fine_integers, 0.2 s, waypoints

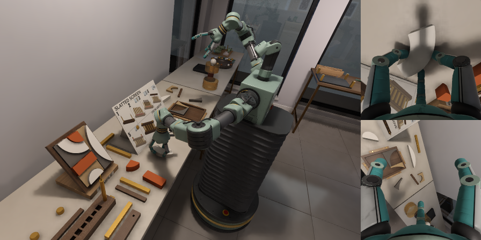R 457 -63 482, 60 23 -77, 69 -62 36, 142, tips 0 -82 147, 71 41 147, -71 41 147. L 348 480 32, 0 0 -100, -95 30 0, 51, tips 0 33 146, 31 -18 147, -28 -15 146. Base. Camera -120 1146 827, 40 -72 -57, -83 -54 11
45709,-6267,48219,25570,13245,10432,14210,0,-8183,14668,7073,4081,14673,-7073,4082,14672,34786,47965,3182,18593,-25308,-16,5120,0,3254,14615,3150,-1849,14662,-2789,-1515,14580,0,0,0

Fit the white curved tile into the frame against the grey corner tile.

45650,-6368,48245,25571,13241,10442,14210,0,-8180,14669,7068,4079,14675,-7068,4079,14675,34786,47965,6682,18599,-25410,-27,3691,0,2749,14476,2247,-1147,14360,-2165,-1382,14401,27,-48,1
